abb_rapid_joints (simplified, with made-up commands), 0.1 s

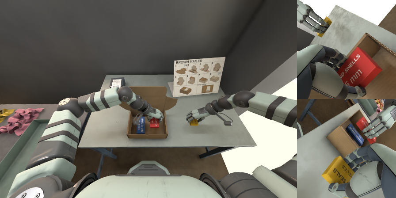R joints 135 64 25 112 34 -35 -130, 390 -273 911, 0 -1 -100, 0 100 -1, 40, tips 13 14 104, 17 66 105, 3 66 105, -11 66 102. L joints 79 26 98 107 59 2 -103, 399 -38 901, 1 1 -100, 1 100 1, 47, tips 13 -9 105, 18 -68 105, 4 -68 106, -11 -69 102. Torso joints 738. Base. Head 0 52. Camera 130 -2 1464, 61 0 -79, 0 -100 0
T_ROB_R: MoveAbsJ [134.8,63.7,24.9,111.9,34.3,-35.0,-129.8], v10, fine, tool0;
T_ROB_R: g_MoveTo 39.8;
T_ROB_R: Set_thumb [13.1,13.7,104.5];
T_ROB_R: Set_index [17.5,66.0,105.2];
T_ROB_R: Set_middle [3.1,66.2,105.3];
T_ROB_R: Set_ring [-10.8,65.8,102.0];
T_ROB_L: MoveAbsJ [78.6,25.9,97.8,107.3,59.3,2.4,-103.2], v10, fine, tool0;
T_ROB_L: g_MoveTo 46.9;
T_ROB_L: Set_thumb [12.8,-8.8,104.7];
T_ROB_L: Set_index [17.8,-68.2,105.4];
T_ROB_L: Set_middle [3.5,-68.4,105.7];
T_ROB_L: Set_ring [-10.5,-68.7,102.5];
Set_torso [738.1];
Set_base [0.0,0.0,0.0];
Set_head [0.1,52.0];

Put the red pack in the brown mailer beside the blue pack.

T_ROB_R: g_MoveTo 25.0;
T_ROB_R: Set_thumb [12.6,31.0,101.5];
T_ROB_R: Set_index [17.4,57.0,104.0];
T_ROB_R: Set_middle [3.4,61.3,104.3];
T_ROB_R: Set_ring [-10.6,63.1,101.9];
T_ROB_L: MoveAbsJ [77.4,25.9,96.5,105.3,57.8,2.7,-105.8], v80, fine, tool0;
T_ROB_L: g_MoveTo 32.3;
T_ROB_L: Set_thumb [13.4,-27.7,101.8];
T_ROB_L: Set_index [17.4,-57.9,104.3];
T_ROB_L: Set_middle [3.0,-61.1,104.4];
T_ROB_L: Set_ring [-10.5,-66.8,102.3];
